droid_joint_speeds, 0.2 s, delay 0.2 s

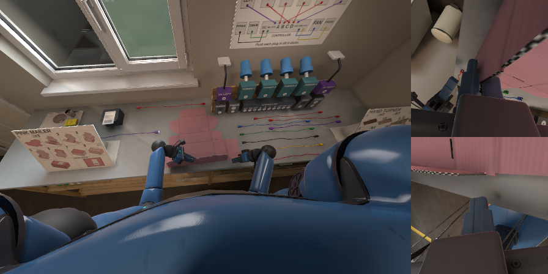R joints 33 -14 104 37 -100 -34, 342 -232 69, 17 59 -79, 13 -81 -57, 0. L joints -5 0 87 45 -95 104, 392 28 72, -18 -69 -70, 96 2 -27, 7. Torso joints 759. Base. Camera 94 -11 887, 47 -8 -88, -16 -99 0

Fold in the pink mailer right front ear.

[-0.06, -0.04, 0.04, 0.01, 0.04, 0.04, 0.99, 0.04, 0.27, -0.49, 0.10, -0.16, 0.15, 1.00, 0.000, 0.000, 0.000, 0.00]
